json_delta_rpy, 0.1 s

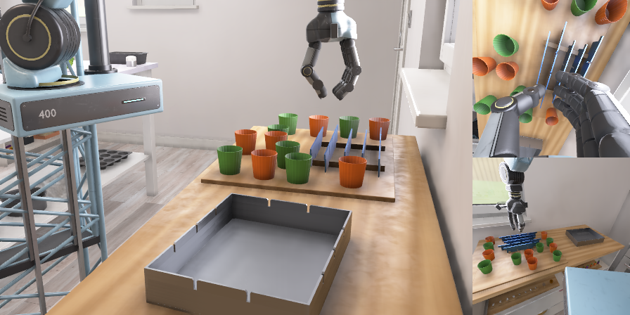R 468 510 177, 5 4 -100, 75 66 7, 15, tips 0 -23 176, 30 15 178, 0 15 178, -30 15 178. Camera 1111 -466 356, -67 68 -29, 71 70 0

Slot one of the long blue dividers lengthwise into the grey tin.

{"arm": {"position": {"x": -0.8, "y": 0.9, "z": -5.7}, "rotation": {"roll": 0.1, "pitch": -0.1, "yaw": -2.1}, "grip": 0.07, "thumb": {"thumb_x": 0.0, "thumb_y": -3.7, "thumb_z": 3.0}, "index": {"index_x": 0.0, "index_y": 3.7, "index_z": 2.0}, "middle": {"middle_x": 0.0, "middle_y": 3.7, "middle_z": 2.0}, "ring": {"ring_x": 0.0, "ring_y": 3.6, "ring_z": 2.0}}}
